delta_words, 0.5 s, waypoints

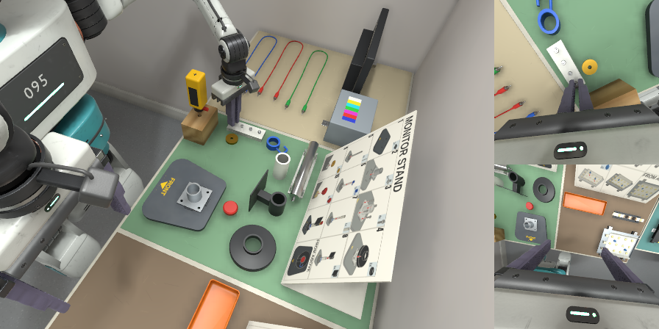R -190 413 143, 0 100 0, -33 0 -94, 128. L -14 733 683, 0 100 -1, -69 -1 -72, 9. Base. Camera 770, 3 82 57, 100 -4 0

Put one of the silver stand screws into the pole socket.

R right 0 L left 26 up 54 near 55 cw 7 close 9 B500500500
